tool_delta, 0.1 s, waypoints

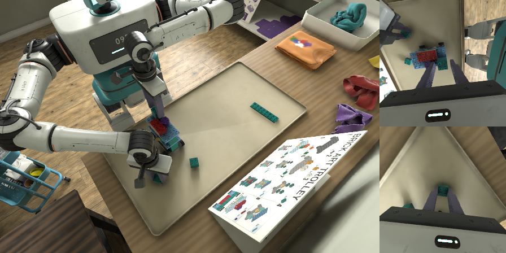R -148 737 259, 0 100 0, -97 0 25, 30. L -148 595 462, 0 100 0, -63 0 78, 48. Base. Camera 761, -4 84 54, 100 5 0

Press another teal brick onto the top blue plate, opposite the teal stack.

R500500499500500500470 L498501486501500500500
